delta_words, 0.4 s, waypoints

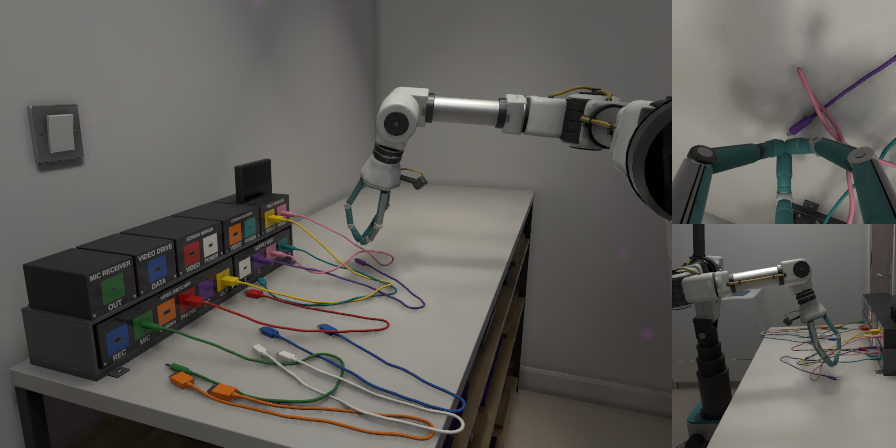R 55 333 1157, -22 92 32, -68 10 -73, 0, tips 0 -4 200, 5 3 200, -5 3 200. Base. Camera 393, 0 25 97, 100 1 0

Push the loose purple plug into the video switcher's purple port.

R left 1 down 3 near 1 tipnear 1 tipright 1t500506498i494496497m505496498 B500500500
